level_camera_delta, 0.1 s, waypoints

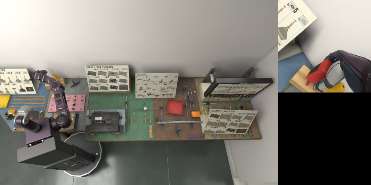R -925 1513 897, 0 100 0, -29 0 96, 66, tips 12 0 104, 17 78 106, 3 78 105, -11 80 102, -23 80 90. Base. Camera 2472, 1 90 43, 100 -1 0

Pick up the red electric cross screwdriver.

R500500500500501501488t500506500i500496500m500495500r500496500l500496502 B500501500
